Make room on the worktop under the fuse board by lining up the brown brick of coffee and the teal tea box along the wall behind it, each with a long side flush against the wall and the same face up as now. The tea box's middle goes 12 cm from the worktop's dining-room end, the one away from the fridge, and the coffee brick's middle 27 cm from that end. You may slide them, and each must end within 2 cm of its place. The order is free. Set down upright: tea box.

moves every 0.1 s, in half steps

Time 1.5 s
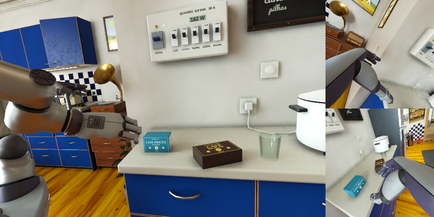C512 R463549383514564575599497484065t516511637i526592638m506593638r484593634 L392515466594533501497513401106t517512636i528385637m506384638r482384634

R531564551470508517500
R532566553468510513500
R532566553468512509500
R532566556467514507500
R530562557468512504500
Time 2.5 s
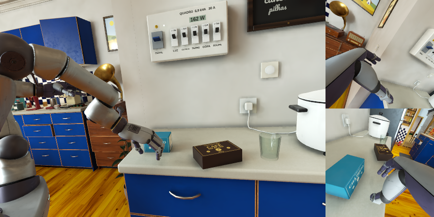C512 R478578414517592535594495468066t516511637i526592638m506593638r484593634 L392515466594533501497513401106t517512636i528385637m506384638r482384634

R513508559502496495500
R511504547
R508502530502498499500
R502500512
R499500503
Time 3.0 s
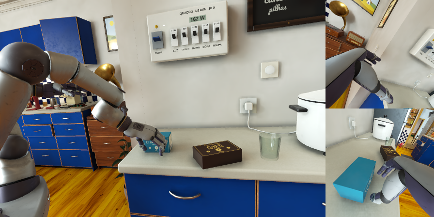C512 R480579422518591536595493469066t516511637i526592638m506593638r484593634 L392515466594533501497513401106t517512636i528385637m505384638r482384634

hold
R500500500
R502504503500500496500
R503510510497500490500
R504512516497500490500
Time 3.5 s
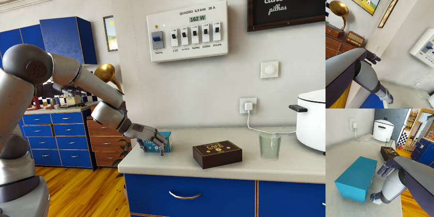C512 R481581424522591535595489470066t516511637i526592638m506593638r484593634 L392515466594533501497513401106t517512636i528385637m505384638r482384634

R506508519498500492500
R508506526500498496500
R509502532503496498500
R511500540503494498500
R512498553505494497500
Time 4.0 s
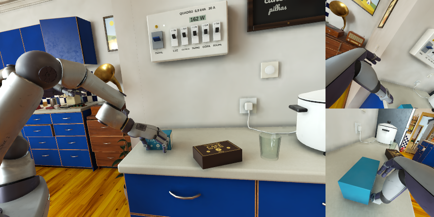C512 R483582433524590537595486473066t516511637i526592638m506593638r484593634 L392515466594533501497513401106t517512636i528385637m506384638r482384634

R513498564506494499500
R513498568508494498500
R513500571508496498500
R511498572508498498500
R509498573508500498500
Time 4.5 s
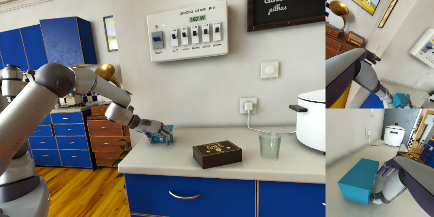C512 R487581452524587544596486475066t516510637i526592638m505593638r484593634 L392515466594533501497513401106t517512636i528385637m505384638r482384634

R508498571508500498500
R509500573508500498500
R509498573508502498500
R509498573508504498500
R511498572508504498500
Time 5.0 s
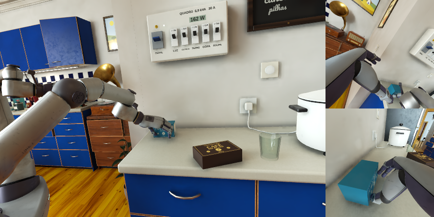C512 R489581472526583549595487472066t516510637i526592638m506593638r484593634 L392515466594533501497513401106t517512636i528385637m506384638r482384634

R510500570507504496500
R508498567507506496500
R507498553508504498500
R505500534
R503500517
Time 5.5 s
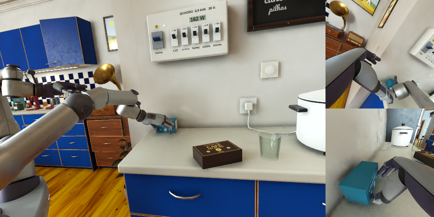C512 R491580486529580552594486468066t516510637i526592638m506593638r484593634 L392515466594533501497513401106t517512636i528385637m506384638r482384634

R502500508
hold
hold
hold
R501500511500502500500
R504500523
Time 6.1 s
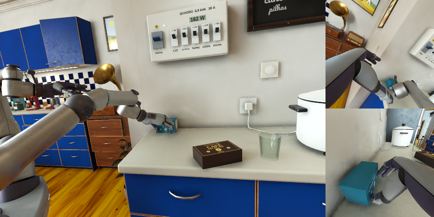C512 R492580487529580552594486468066t516510637i526592638m506593638r484593634 L392515466594533501497513401106t517512636i528385637m505384638r482384634

R503500526
R504500519
R502500515
R502500512
hold
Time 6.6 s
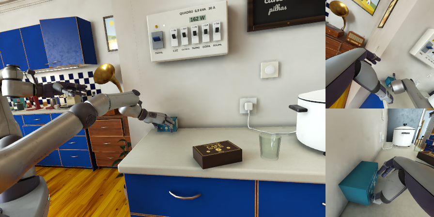C512 R493580492530581551594486468066t516510637i526592638m505593638r484593634 L392515466594533501497513401106t517512636i528385637m506384638r482384634

hold
hold
R498490488497496499500i500501500
R495478471494494501500
R498458455494486497500
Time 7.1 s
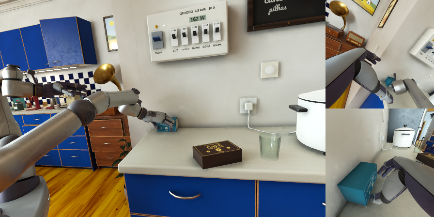C512 R492578489528582550594486470066t516510637i526592638m506593638r484593634 L392515466594533501497513401106t517512636i528385637m505384638r482384634

R503450448492478491500
R512446431493472488500
R522456421493468488500
R528472411496468489500
R531488404496466489500
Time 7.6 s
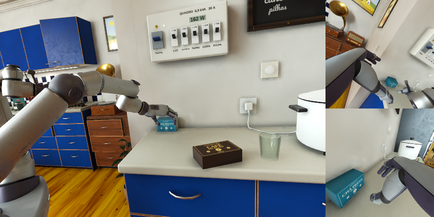C512 R496566470524581553597474496066t516510637i526593638m505593638r484593634 L392515466594533501496513401106t517512636i528385637m506384638r482384634

R532498399497466490500
R533502396497466490500
R532506399499466489500
R532508402501466490500
R532508402501468490500
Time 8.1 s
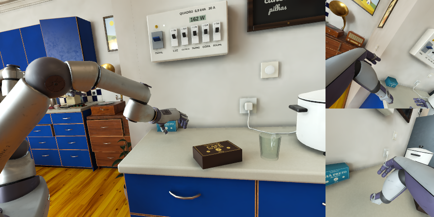C512 R505566443515580558590464527066t516510637i526593638m506593638r484593634 L392515466594533501496513401106t517512636i528385637m505384638r482384634

R532508402501468490500
R531508404500466488500
R531508404500466488500
R531506404498466488500
R529506410497468486500
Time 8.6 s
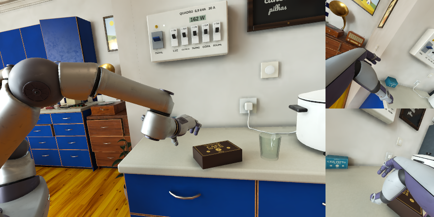C512 R513568417505579561572455553066t516510637i526593638m505593638r484593634 L392515466594533501496513401106t517512636i528385637m505384638r482384634

R530506412494468485500
R529506413492470486500
R529504413491470484500
R528504415488470484500
R528508415487472485500
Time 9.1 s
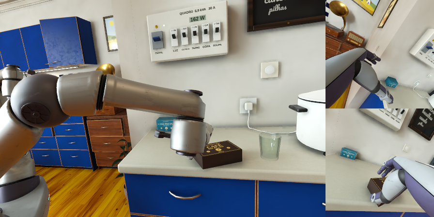C512 R520570392501584555547451574066t516510637i526593638m506593638r484593634 L392515466594533501496513401106t517512636i528385637m505384638r482384634

R530510414484474484500
R531518413480474486500
R530526414479476487500
R526538421480480489500
R522544433479484491500
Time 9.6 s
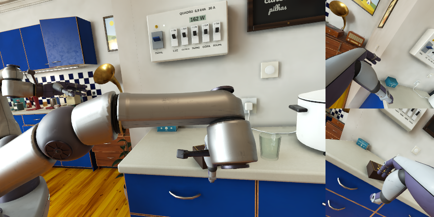C512 R528576368501592540522461590066t516510637i526593638m506593638r484593634 L392515466594533501496513401106t517512636i528385637m505384638r482384634

R517546456484486495500
R510538476489490497500
R504522491
hold
hold
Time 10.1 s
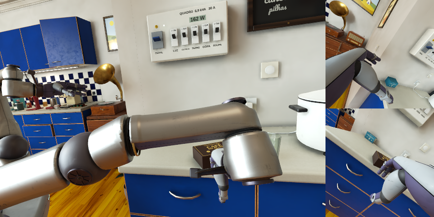C512 R530584361501595531514469594066t516510637i526593638m505593638r484593634 L392515466594533501497513401106t517512636i528385637m505384638r482384634

hold
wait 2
Rt518507501i501511499m500505501r500501500
Rt547533493i503533493m500522501r499511500
Rt559560475i505548483m500551493r497530497
Rt540577456i505547475m500559483r495551484
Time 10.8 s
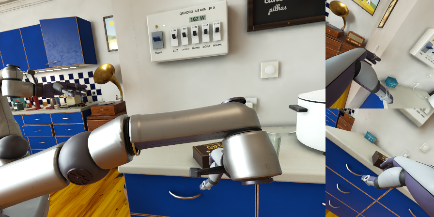C512 R530584361501595531514469594063t574552624i530633627m505630637r482615633 L392515466594533501497513401106t517512636i528385637m505384638r482384634

Rt500574450i504533475m500546478r495552474
Rm500523484r497530482
Rt487520485i501508492m500511489r499512490
Rt493506497m500507492r499507493
R499500503t495503500m500506494
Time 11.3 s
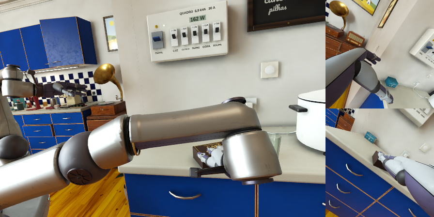C512 R530584361501595531514469594034t566612582i533659606m505667613r478659608 L392515466594533501497513401106t517512636i528385637m505384638r482384634

R500500516498504501500m500503498
R501498534498506501500i500501499m500502499
R501500546r500501499
R501506550500498500500r500499500
R501506546t501500500
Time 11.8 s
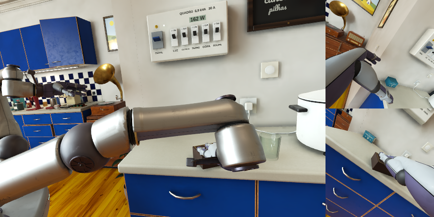C512 R530584372501595531515470594034t562614582i534659605m505670611r478660606 L392515466594533501497513401106t517512636i528385637m505384638r482384634

R501506534501496497500
R499502519t499500500
Rt497501500
Rt496502500
Rt499501500
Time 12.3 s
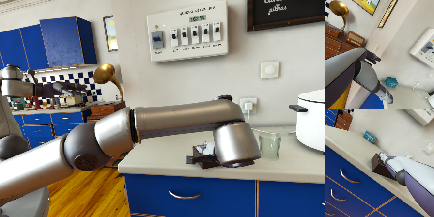C512 R530585375502595531514469594034t560615582i534659605m506670611r478660606 L392515466594533501497513401106t517512636i528385637m505384638r482384634

R499504498
R498514497501500502500
R497522495t501499500
R497524495i500500499
R499522498500502500500
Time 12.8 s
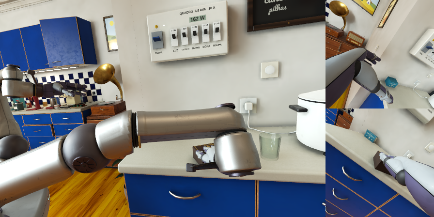C512 R529589374501595532514469594035t561614582i534660605m505671610r478660605 L392515466594533501497513401106t517512636i528385637m505384638r482384634

R500520500m500498503
R500520500m500498503r500499502
R499518503t500501500m500497503r500497505
R498514508m500497503r500497504
R497512520494502501500m500497503r500497503
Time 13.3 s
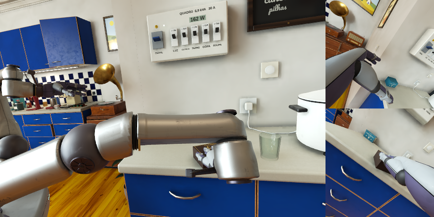C512 R530591375503594534515466593036t562614582i534660603m505673608r478662604 L392515466594533501496513401106t517512636i528385637m505384638r482384634

R496512534492504502500m500497503r500499502
R492512551493504504500m500496504r500497504
R491510565493504504500
R490510572492506502500i500499501m500496504r500497504
R489510573494508501500i500499501r500496505
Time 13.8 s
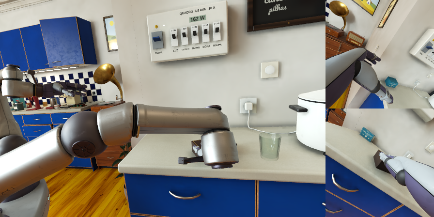C512 R529591390505594533520466592036t561614582i534661603m505673607r477663603 L392515466594533501497513401106t517512636i528385637m506384638r482384634

R487510574495508503500m500497503
R490510575493506504500m500496505
R489510573492506502500i500497503m500496505r501496505
R487510574495508503500i499496504m500495507r501495506
R487512574495508503500r501494507
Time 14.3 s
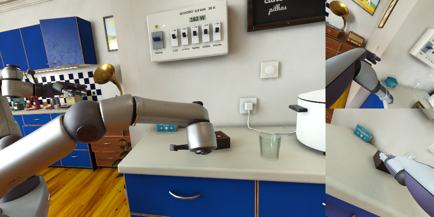C512 R527591409507594534528466590035t561614582i534659604m505672608r478662604 L392515466594533501497513401106t517512636i528385637m506384638r482384634

R489512573493508504500i499496503m500494507r501494507
R487512574493508504500i500496503m500494507r501494507
R488514576493508504500i499496504m500494507
R486516577493508504500i500498503m500494507
R487516574493508504500i500499502m500494508
